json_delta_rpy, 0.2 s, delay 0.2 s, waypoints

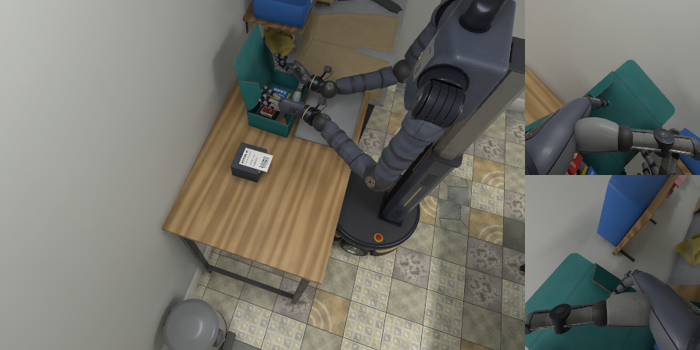R 610 -40 177, 84 53 9, 52 -85 6, 96, tips 102 -19 77, 16 76 125, 4 139 114, -16 134 108, -35 118 92. L 566 34 178, 63 -78 2, -77 -63 -12, 96, tips 101 19 77, 23 -118 119, 7 -131 118, -17 -147 96, -38 -123 85. Base. Camera 258 923 1217, 19 -42 -89, -92 -39 -1

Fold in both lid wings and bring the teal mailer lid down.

{"right": {"position": {"x": 0.5, "y": -0.2, "z": -0.2}, "rotation": {"roll": 0.0, "pitch": 0.1, "yaw": 0.4}, "grip": 0.99, "thumb": {"thumb_x": 0.0, "thumb_y": -0.2, "thumb_z": -0.2}, "index": {"index_x": 0.0, "index_y": 1.1, "index_z": 0.0}, "ring": {"ring_x": 0.1, "ring_y": -0.9, "ring_z": 0.7}, "little": {"little_x": 0.1, "little_y": -0.5, "little_z": 0.5}}, "left": {"position": {"x": -0.3, "y": -0.5, "z": -0.3}, "rotation": {"roll": 0.0, "pitch": 0.7, "yaw": -0.4}, "thumb": {"thumb_x": -0.1, "thumb_y": 0.4, "thumb_z": 0.8}, "index": {"index_x": 0.4, "index_y": -3.7, "index_z": -2.7}, "middle": {"middle_x": -1.1, "middle_y": 6.0, "middle_z": 4.1}, "ring": {"ring_x": -2.0, "ring_y": -0.9, "ring_z": -1.2}, "little": {"little_x": 0.5, "little_y": 0.7, "little_z": 0.9}}, "base": {"forward": 0.2, "left": 0.0, "turn_left": -0.1}}
